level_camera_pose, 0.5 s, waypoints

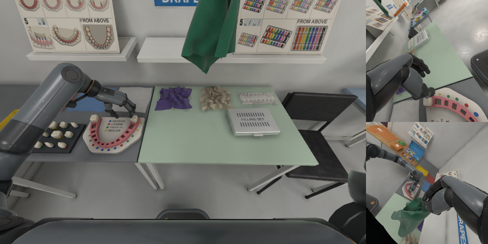R 81 -75 397, 1 100 -1, -100 1 8, 0, tips 17 42 122, 24 56 124, 6 55 123, -14 43 57. L -258 439 382, 1 100 0, -98 0 -20, 41, tips 16 -18 123, 26 -75 124, 6 -75 124, -13 -40 67. Base. Head 0 52. Camera 1420, 0 79 61, 100 0 0
R520481349501600499400501508000t500500500i500500500m500500500r500500500 L435610345501600500402500480041t500500500i500500500m500500500r500500500 B500500500 E500500

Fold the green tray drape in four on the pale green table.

R522476349500600500400500509000t502508497i499494498m500496498r500499500 Lr500500499
